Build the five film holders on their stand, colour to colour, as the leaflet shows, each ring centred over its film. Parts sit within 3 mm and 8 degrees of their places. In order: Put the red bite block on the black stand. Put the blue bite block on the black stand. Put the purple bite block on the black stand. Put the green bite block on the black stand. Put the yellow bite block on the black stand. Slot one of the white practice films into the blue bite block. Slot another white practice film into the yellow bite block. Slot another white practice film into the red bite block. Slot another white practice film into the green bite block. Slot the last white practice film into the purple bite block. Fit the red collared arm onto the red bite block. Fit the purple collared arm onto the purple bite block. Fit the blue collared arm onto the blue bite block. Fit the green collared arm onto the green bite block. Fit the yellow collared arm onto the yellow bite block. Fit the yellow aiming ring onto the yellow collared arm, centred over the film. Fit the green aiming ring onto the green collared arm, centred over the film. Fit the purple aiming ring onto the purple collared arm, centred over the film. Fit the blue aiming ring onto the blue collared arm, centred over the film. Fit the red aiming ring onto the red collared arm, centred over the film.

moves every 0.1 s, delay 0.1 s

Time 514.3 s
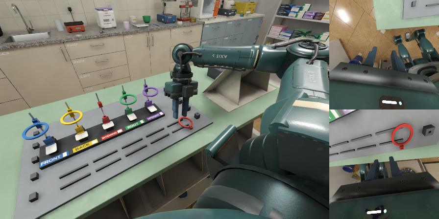C540 R517590348500594467586517547029e582531332 L390553240500600500598500522040e380519168 E457540

R534515506496500498500
R518516503498500499500
R507512502499500499500
R502505501
hold
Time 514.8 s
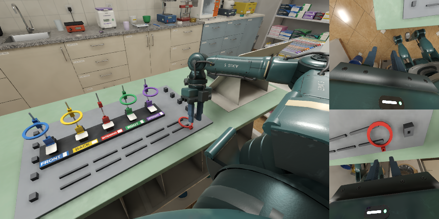C540 R529597350501592462587518546029e589537327 L390553240500600500597500522040e380519168 E457540

hold
R499508500
R499516499
R498519499
R497519500
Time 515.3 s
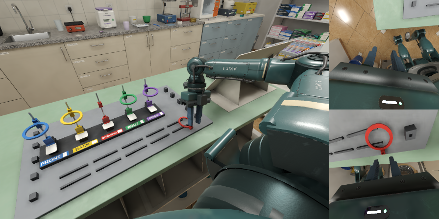C540 R529603349502592462587518546029e588536327 L390553240500600500598500522040e380519168 E457540

R497516500
R498511500
R499505500
hold
hold
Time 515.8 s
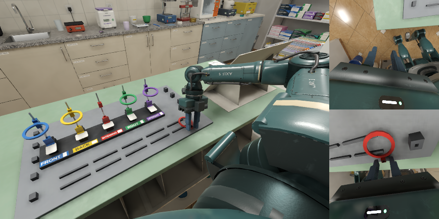C540 R528608349502592462587517546029e586536329 L390553240500600500598500522040e380519168 E457540

R500500500500500500471
hold
hold
hold
hold
hold
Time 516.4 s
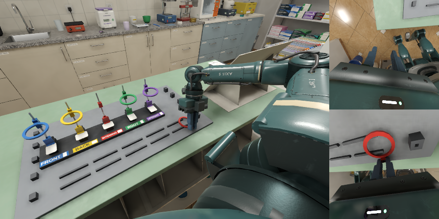C540 R528608349502592462587517546011e586536329 L390553240500600500598500522040e380519168 E457540

R500498500
R500491500
R500482500
R499470500500499500500
R497462500501497501500
R488462501503488505500
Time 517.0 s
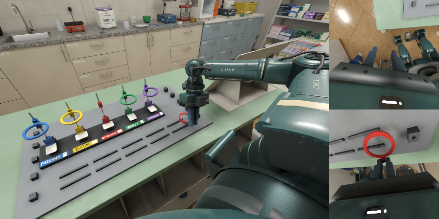C540 R527598349502593462586518547011e588536327 L390553240500600500597500522040e380519168 E457540

R477466502505478510500
R468474503507470512500
R463482504509465513500
R461487504509463513500
R461489504510462513500
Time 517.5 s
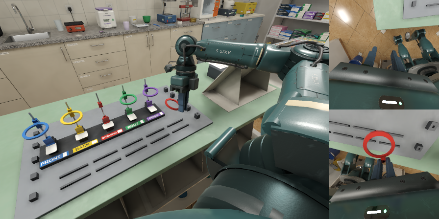C540 R514584351499596473553523581011e582532332 L390553240500600500597500522040e380519169 E457540

R461489504511462512500
R461489504511462510500e476486511
R462490504511462508500e476485510
R462489505512462507500
R461489504513462506500
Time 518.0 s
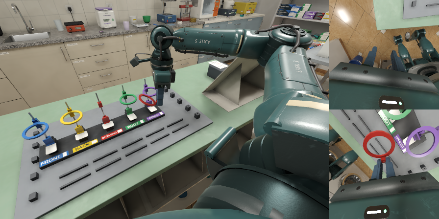C540 R490577354493599491473506596011e566523340 L390553240500600500598500522040e380519169 E457540

R461490504513462505500
R461490504513461503500
R461489504514461501500e470488505
R462489505515462500500e469487503
R462488505515462499500e470490502
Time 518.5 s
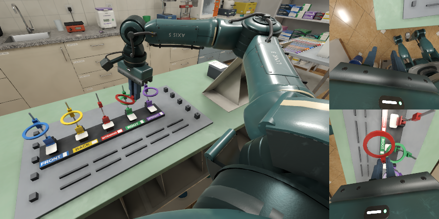C540 R468571356487599509415484550011e549518343 L390554240500600500598500522040e380520168 E457540

R462489504515462498500e469492501
R461489504516463497500e468491499
R462489504516464495500
R464489503516465494500
R469492503514470494500
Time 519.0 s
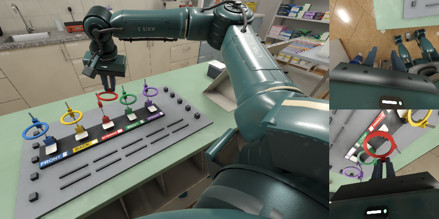C540 R447565359482595526403488477011e531513343 L390553240500600500597500522040e380519169 E457540

R476496503511477495500
R484503502507485497500
R491508501504492498500
R496506500502497499500
R499502500501499500500
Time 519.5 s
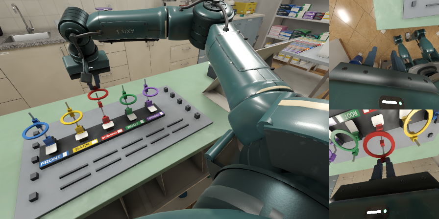C540 R437565360479592534415500447011e524513342 L390553240500600500598500522040e380519168 E457540

hold
hold
R500501500
R499503500
R499505501500501500500
